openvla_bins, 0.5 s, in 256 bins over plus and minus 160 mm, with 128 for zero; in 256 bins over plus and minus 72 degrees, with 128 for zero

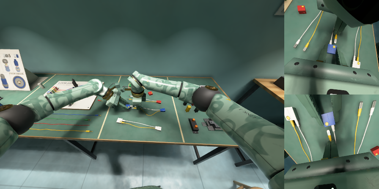R -24 82 597, 0 71 70, 5 -70 71, 0. L -98 72 604, 71 53 47, -5 70 -71, 26. Base. Camera 508, 0 -71 -70

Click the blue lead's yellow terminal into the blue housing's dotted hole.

127 127 128 128 128 128 1 128 128 128 128 128 128 1 128 128 128
